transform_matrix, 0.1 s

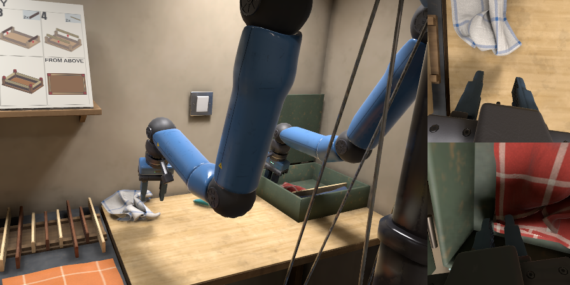R 626 -225 41, 24 0 -97, -92 -32 -23, 20. L 536 269 108, 31 0 -95, -17 -98 -6, 44. Base. Camera -424 577 549, 85 -45 -26, -45 -89 5
right matrix: 0.307 -0.921 0.240 0.626 -0.949 -0.315 0.005 -0.225 0.071 -0.229 -0.971 0.041; gripper: 0.020
left matrix: 0.937 -0.166 0.308 0.536 -0.176 -0.984 0.003 0.269 0.303 -0.057 -0.951 0.108; gripper: 0.044
base: 0.000 0.000 0.000

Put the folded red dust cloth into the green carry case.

right matrix: 0.291 -0.928 0.231 0.625 -0.954 -0.299 0.001 -0.225 0.068 -0.221 -0.973 0.052; gripper: 0.024
left matrix: 0.937 -0.166 0.309 0.536 -0.176 -0.984 0.003 0.269 0.303 -0.057 -0.951 0.108
